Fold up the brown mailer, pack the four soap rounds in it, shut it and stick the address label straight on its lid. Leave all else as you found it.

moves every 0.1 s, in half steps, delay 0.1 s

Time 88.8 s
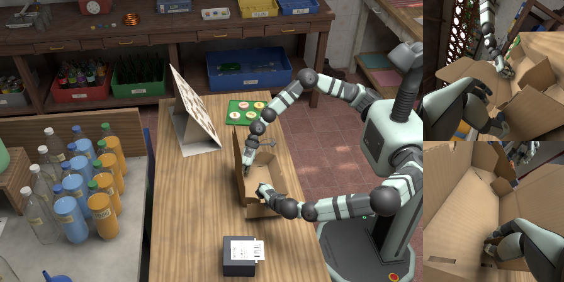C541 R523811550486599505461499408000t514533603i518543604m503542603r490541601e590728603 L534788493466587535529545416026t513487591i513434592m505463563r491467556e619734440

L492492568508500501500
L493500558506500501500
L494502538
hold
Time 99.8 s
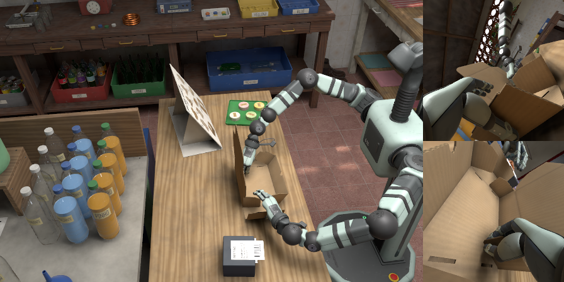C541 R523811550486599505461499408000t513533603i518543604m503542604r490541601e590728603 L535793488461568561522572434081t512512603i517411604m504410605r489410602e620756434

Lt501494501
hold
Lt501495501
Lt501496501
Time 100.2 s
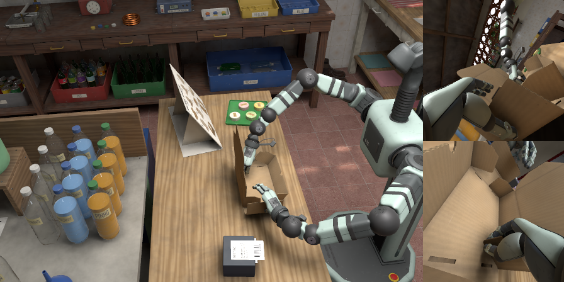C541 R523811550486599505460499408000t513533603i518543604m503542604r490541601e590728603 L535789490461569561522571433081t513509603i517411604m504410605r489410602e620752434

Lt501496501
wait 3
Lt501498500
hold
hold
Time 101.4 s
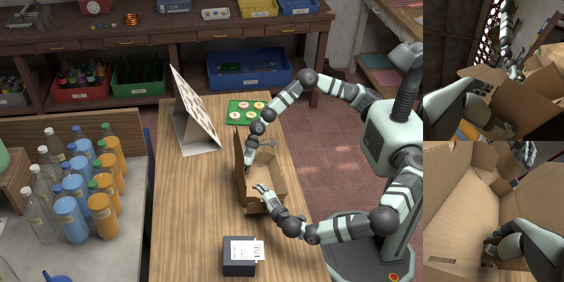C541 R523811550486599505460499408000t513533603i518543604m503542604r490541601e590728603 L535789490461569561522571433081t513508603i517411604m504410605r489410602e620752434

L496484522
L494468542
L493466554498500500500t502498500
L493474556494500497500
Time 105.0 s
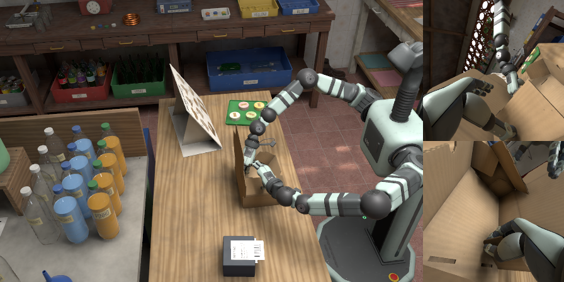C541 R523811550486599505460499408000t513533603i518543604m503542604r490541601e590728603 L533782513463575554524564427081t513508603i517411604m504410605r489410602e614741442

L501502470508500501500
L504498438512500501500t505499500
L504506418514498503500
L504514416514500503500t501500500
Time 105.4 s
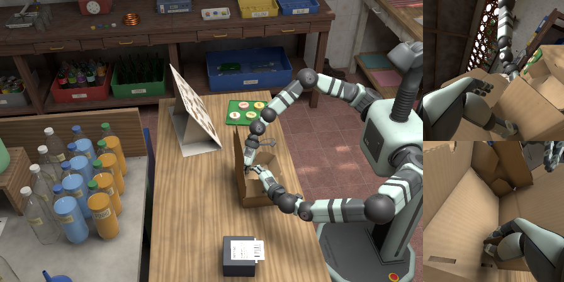C541 R523811550486599505461499408000t513533603i518543604m503542604r490541601e590728603 L534781505462572558523568430081t517507603i517411604m504410605r489410602e617744439

L504520410510500503500t499500500
L505518406506500503500t497501501
L505514400500500500500t496503500
L505512402494500497500t497501501i500503501m500503500r500503500
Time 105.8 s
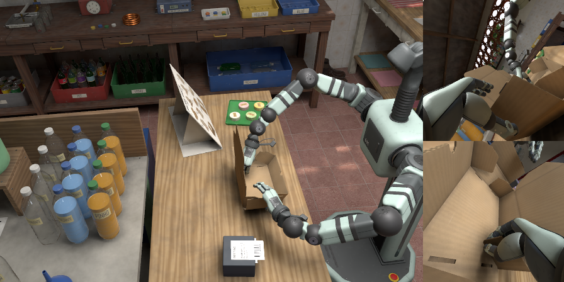C541 R523811550486599505461499408000t513533603i518543604m503542604r490541601e590728603 L536784485460568562521573435081t515508604i517411604m504410605r489410602e622751433

L510514417488496495500t498502500i500501500m500501500r500500501
L514518439485494491500t499500500i500501500m500501500r500501500
L521522468479490488500
L527528488473484485500i500501501m500501500
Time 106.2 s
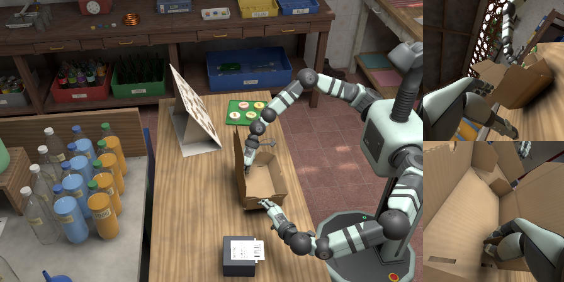C541 R523811550486599505460499408000t513533603i518543604m503542604r490541601e590728603 L539788469462575555527565429081t513510603i517413605m504412605r489412602e626751429

L530532497469482483500t500498501m500502500r500501500e539436490
L528532499471484483500e533452493
L516522499481490490500t500499500m500501500e518472498
L504508500e506488501
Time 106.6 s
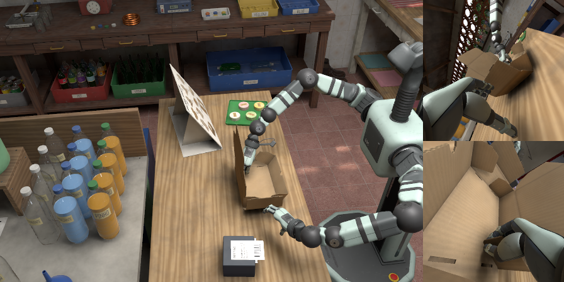C541 R523811550486599505461499408000t513533603i518543604m503542604r490541601e590728603 L546794467466587535542547423081t513508604i517414605m504413605r489413602e634739427

L498502502
hold
L497504506r500501500
L498514520502496500500t500497501i500502501m500501500
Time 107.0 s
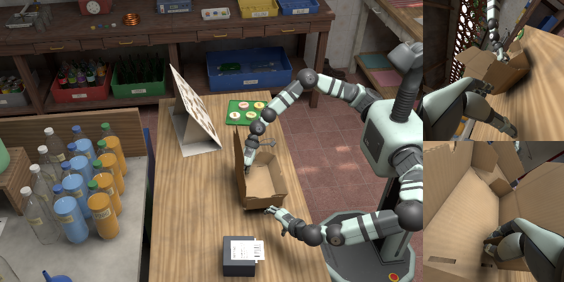C541 R523811550486599505460499408000t513533603i518543604m503542604r490541601e590728603 L546795467466588533543546422081t513508604i517414605m504413605r489413602e635738427

L499524536504490500500t500500501i500501500
L502522544506484501500t500497501i500502501
L502512546506480503500t500489502i500506501m500503500
L502498548506474501500t500501500i500498499m499500500
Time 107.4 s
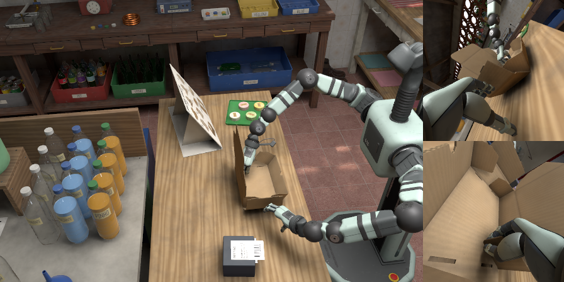C541 R523811550486599505461499408000t513533603i518543604m503542604r490541601e590728603 L546799474462587533549549428077t513505605i517417606m504414605r489414602e635739427

L503486551506470499500m500499500
L505484555508468499500m500499500
L505484555508466497500i501497499
L505486555507464495500i501497500
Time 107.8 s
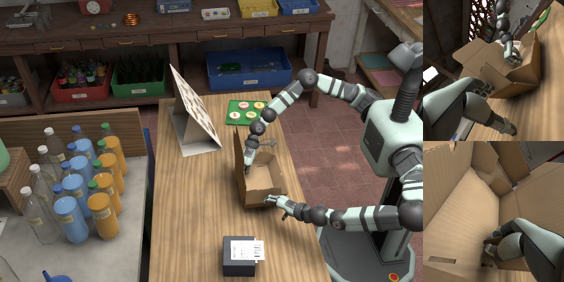C541 R523811550486599505460499408000t513533603i518543604m503542604r490541601e590728603 L547796485456585528564552443079t513506605i517416605m503414605r489414602e637737426

L507488555505464494500
L514494547503464494500
L519498538501462494500
L521500532496462496500
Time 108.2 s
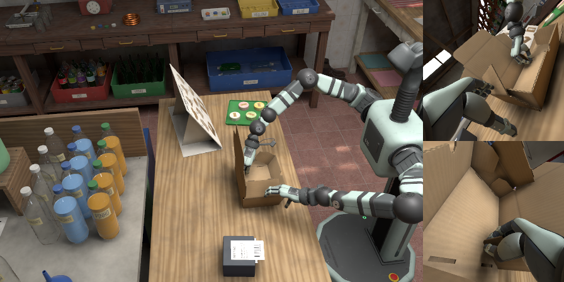C541 R523811550486599505461499408000t513533603i518543604m503542604r490541601e590728603 L550794495454587519579550464080t513507604i518413605m503415605r489414602e633732430

L523500532496464496500
L519502532496466496500i501501501e449444574
L513502529496468496500i501502501e439444599
L505504529498470498500e432448624
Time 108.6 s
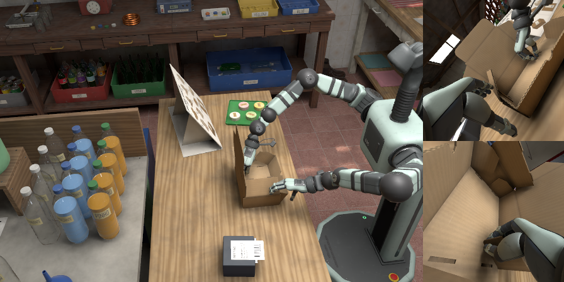C541 R523811550486599505460499408000t513533603i518543604m503542604r490541601e590728603 L555793500453588504587547486081t513507604i517412605m503415605r489414602e625722441

L499504530500470500500i501503501
L485504527500478502500
L468504519498490500500
L457506508499502494500
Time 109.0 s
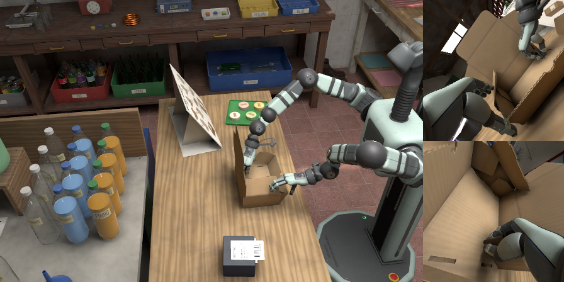C541 R523811550486599504461498408000t513533603i518543604m503542604r490542601e590728603 L554793505452588496588548501079t513507604i517415605m503415605r489414602e612713467

L452510501499512490500
L456510502498516484500
L469510507496518478500
L483512512494518473500i501501500
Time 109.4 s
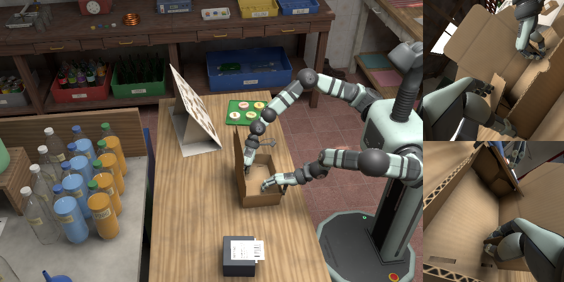C541 R523811550486599505460499408000t513533603i518543604m503542604r490542601e590728603 L546794506460592498591540493081t513508604i518415606m503415605r489414602e613716462

L489514515494518473500
L491514513494516473500e498508496
L493516511494514473500t500498501
L493516507496510480500i500499500
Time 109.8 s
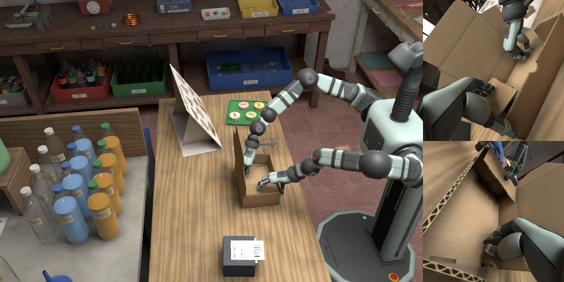C541 R523811550485599504461498408000t513533603i518543604m503542604r490542601e590728603 L545796509477597499595523480081t512508604i518416606m503413605r489414602e614716460

L496512504t500497501i499499500
Li499499500
Lt501497501m500502501
Lr500502501
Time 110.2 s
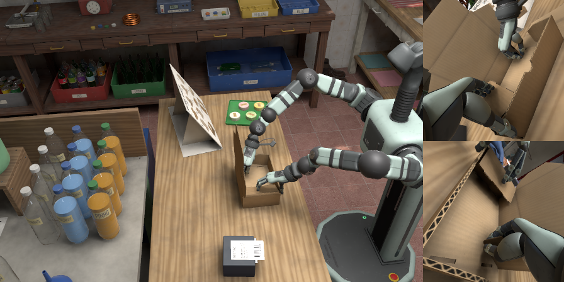C541 R523811550486599504461498408000t513533603i518543604m503542604r490542601e590728603 L545797510482598498596517477081t512508604i518414605m503413605r489413602e613717460

L496512500497500492500t501497501i500499500r500503501
L494520499494504483500t501492502i500503501m500503500r500506500
L494526499492506479500
L496526498492504479500t500493502
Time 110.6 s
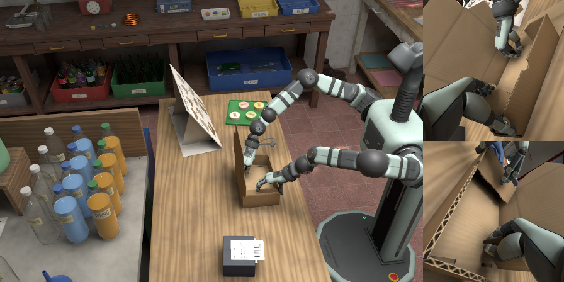C541 R523811550485599504461498408000t513533603i518543604m503542604r490542601e590728603 L545798510488599496596511474076t513504605i518416606m503416606r489414601e613717462

L496524498492500479500t500493501i500502500m500501500r500505501
L496524498492496481500t500492501i500503500m500502500
R503544508 L496522496492492483500t499493501i500501500m500501500
L495522493493488487500t499495501i500498500
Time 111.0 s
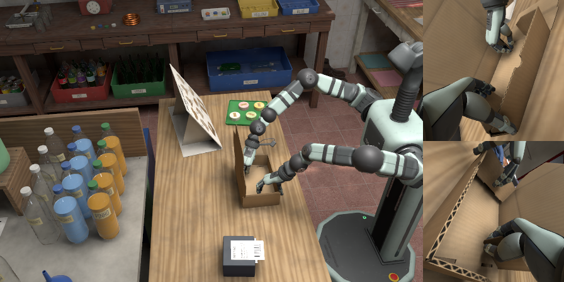C541 R523811550485599504460498408000t513533603i518543604m503542604r490542601e590729603 L545801510500600490596497473072t513503605i517420606m503417606r490416602e610717466

L497518492495486489500t499499500i500497500m500499500
L497516490495486489500t500501500i500497500m500498500
L497516490495490491500t500501500
Lt500501500
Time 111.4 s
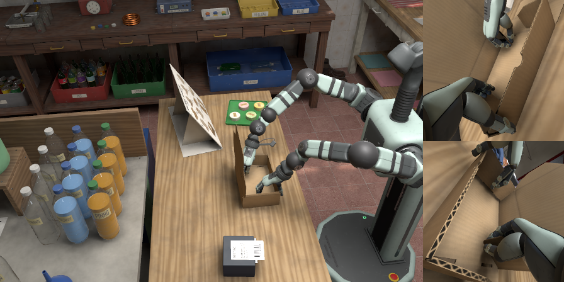C541 R523811550485599504461498408000t513533603i518543604m503542604r490542601e590729603 L545803510507599487598490481075t513504605i518417606m503416606r492416601e608717471

Li500498499m500499500
hold
Lt500495501i500499500
L499514488500494498500t500493502i500499500m500501500
L499514484498490498500
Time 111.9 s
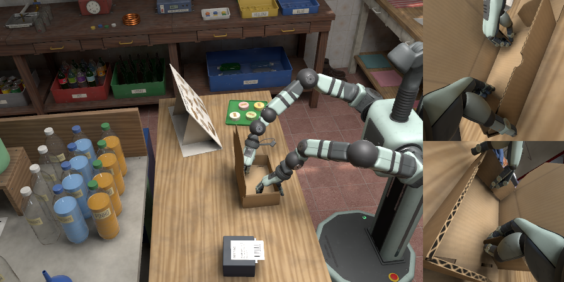C541 R523811550485599504461498408000t513533603i518543604m503542604r490542601e590729603 L545803510508599486598490481076t512505605i517418606m503415606r492416601e608717472

L502516480498494498500t500496501
L502516476498500498500t500498501i500499500
L503516470500510500500t500499500
L505514466500522502500i500498500
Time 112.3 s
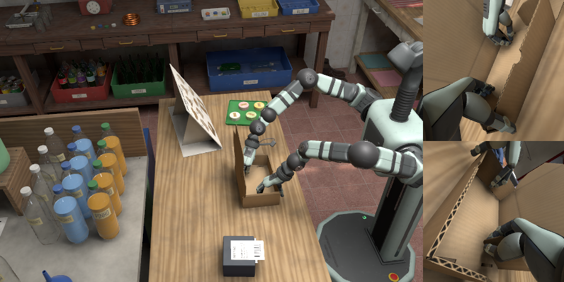C541 R523811550485599504461498408000t513533603i518543604m503542604r490542601e590729603 L546803508506599486597491479074t513503605i517417606m504416605r493414601e608717471

L504514462500530502500t499495501i500501500
L501514464500532502500t500488501i500505501m499504500r496502501
L499514466500532502500t500479501i500511502m499507500r495507502
L499514468500534502500t499478500i500511502m499507500
